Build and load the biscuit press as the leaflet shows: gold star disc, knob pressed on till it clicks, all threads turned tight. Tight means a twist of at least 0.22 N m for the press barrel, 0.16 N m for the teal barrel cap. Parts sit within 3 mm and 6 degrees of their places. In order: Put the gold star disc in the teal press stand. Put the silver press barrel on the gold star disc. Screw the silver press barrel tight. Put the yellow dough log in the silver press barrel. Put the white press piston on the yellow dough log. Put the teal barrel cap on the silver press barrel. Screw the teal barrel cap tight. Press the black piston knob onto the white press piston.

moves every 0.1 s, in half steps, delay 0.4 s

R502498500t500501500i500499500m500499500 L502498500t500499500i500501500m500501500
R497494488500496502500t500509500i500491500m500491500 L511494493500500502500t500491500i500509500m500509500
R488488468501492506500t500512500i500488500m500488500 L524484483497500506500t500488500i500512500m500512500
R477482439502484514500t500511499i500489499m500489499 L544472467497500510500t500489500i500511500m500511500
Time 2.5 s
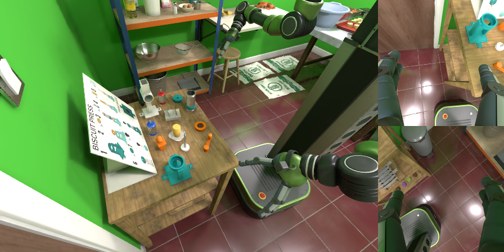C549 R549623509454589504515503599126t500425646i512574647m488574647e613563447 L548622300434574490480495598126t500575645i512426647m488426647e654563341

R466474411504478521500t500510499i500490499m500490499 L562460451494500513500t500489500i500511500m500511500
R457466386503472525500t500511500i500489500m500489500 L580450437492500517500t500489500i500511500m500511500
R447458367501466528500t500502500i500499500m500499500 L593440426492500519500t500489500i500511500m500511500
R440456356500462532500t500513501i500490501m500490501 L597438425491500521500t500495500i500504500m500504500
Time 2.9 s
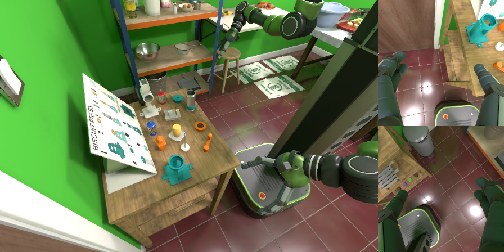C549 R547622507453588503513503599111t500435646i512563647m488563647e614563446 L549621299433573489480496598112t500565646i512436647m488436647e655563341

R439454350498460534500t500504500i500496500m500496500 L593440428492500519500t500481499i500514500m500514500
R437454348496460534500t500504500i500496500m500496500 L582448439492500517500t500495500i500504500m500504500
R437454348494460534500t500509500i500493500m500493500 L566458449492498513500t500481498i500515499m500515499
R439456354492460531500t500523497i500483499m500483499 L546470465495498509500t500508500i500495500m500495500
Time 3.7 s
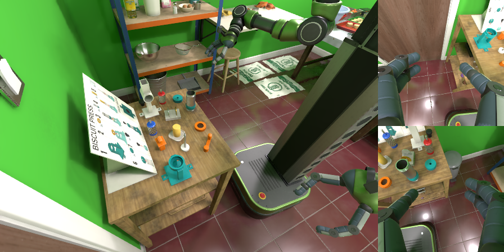C549 R530610465431570482476501597074t500455646i512546647m488546647e624563433 L573605279421559484480500598061t500538645i512460647m488460647e655563349

R486488462
hold
R499498494498498502500
hold
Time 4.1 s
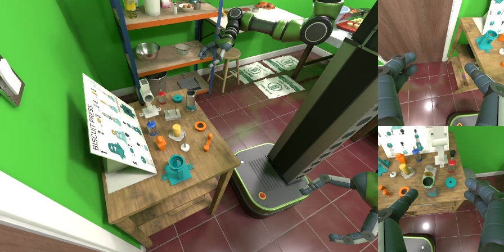C549 R522604447427560468460500592080t500451646i512548647m488548647e627562434 L575603278420557484480500598081t500550646i512451647m488451647e655563350

hold
R502498502
hold
hold
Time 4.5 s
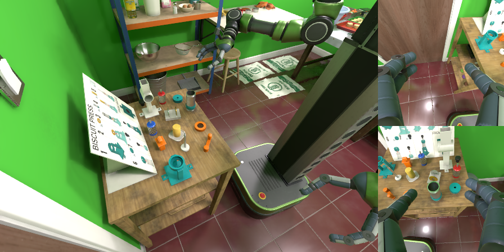C549 R520603444426557465457500590081t500450646i512549647m488549647e627562435 L575603278420557483480500598082t500550646i512451647m488451647e655563350

L502498502
hold
hold
L502498500
R502500500
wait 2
B501499501
B506493509
B515482521
B525470535
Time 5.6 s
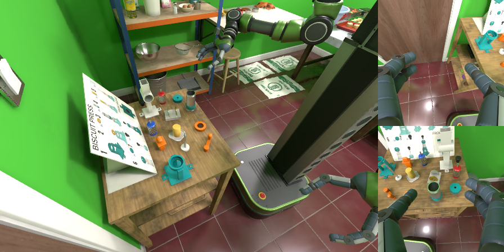C549 R520603444426557465457500590081t500450646i512549647m488549647e627562435 L575603278420557483480500598082t500550646i512451647m488451647e655563350

B533461544
B537457549
B537458549
B533462545
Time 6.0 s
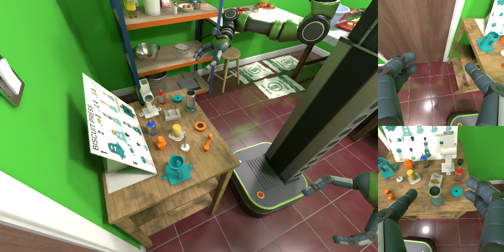C549 R515602441427557462454500589081t500450646i512549647m488549647e622562437 L577603277420557480476499597082t500550646i512451647m488451647e652563352

B526470536
B517481523
hold
hold
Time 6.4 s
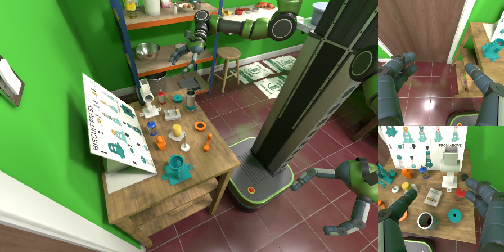C549 R486604434434557452441501581081t500450646i512549647m488549647e597562443 L571603281424558469462500593082t500550646i512451647m488451647e639562364

hold
hold
hold
hold
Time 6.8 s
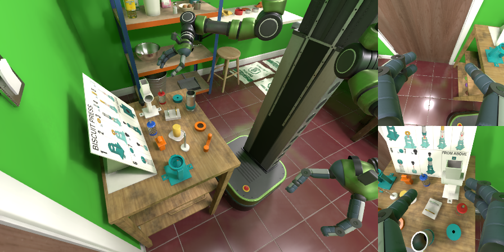C549 R477604428437558448437500577081t500450646i512549647m488549647e584562445 L570603280426558465457500590082t500550646i512451647m488451647e630563369

hold
hold
hold
hold
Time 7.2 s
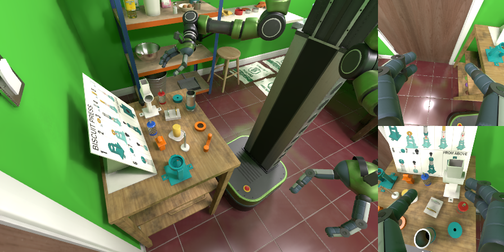C549 R479603428436557448437500578081t500450646i512549647m488549647e584562445 L572603280426557465457500590082t500550646i512451647m488451647e631562369

hold
hold
hold
R496504494509488503500
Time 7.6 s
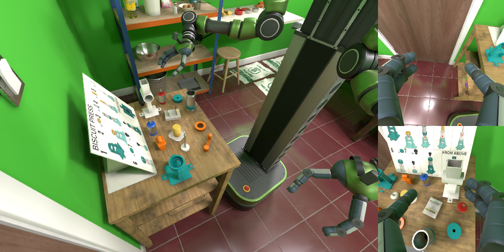C549 R478603428436557448437500578081t500450646i512549647m488549647e584562445 L571603280426557465457500590082t500550646i512451647m488451647e631563369

R491510484519476507500
R483516472531458514500
R478522462542444518500
R477528453552430521500
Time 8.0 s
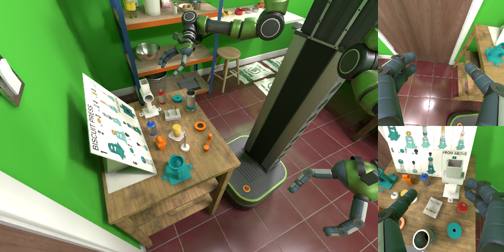C549 R478603428437557448437500578081t500450646i512549647m488549647e584562445 L571603280426557465457500590082t500550646i512451647m488451647e631563369

R479534447559420524500
R494542449565414526500
R511546453567410527500
R533546468569410528500
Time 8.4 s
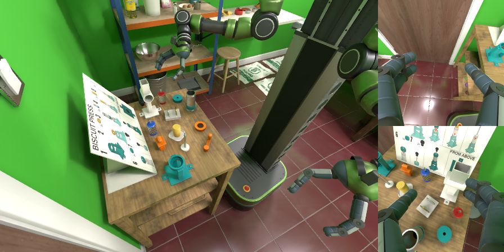C549 R475606424444562445422483560081t500450646i512549647m488549647e578563448 L571603280426557465457500590082t500550646i512451647m488451647e631563369

R549544482569410528500
R556548493569410528500
R552554498569410528500
R540562500569410528500
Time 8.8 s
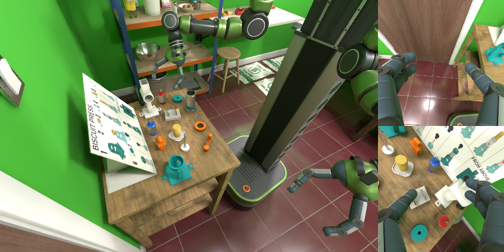C549 R474613416460574446410458510081t500450646i512549647m488549647e568563449 L571603280426557465457500590082t500550646i512451647m488451647e631563369

R530568500569410528500
R519574501569410528500
R513574500568412530500
R507570498562418527500
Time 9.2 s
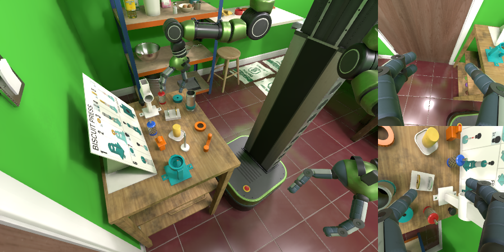C549 R483622414471587459426453452081t500450646i512549647m488549647e569563449 L571603280426557465457500590082t500550646i512451647m488451647e631562369

R505564498555426525500
R501558498544442519500
R500550500531458514500
R500536500518476509500
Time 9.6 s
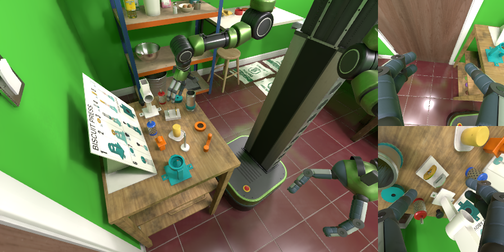C549 R486634415472594479467470410081t500450646i512549647m488549647e571563449 L571603280426557465457500590082t500550646i512451647m488451647e631563369

hold
hold
hold
hold
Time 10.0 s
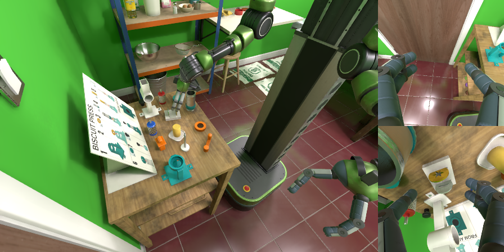C549 R486643415467594492498491400081t500450646i512549647m488549647e571563449 L571603280426557465457500590082t500550646i512451647m488451647e631562369

hold
hold
hold
R501498503
hold
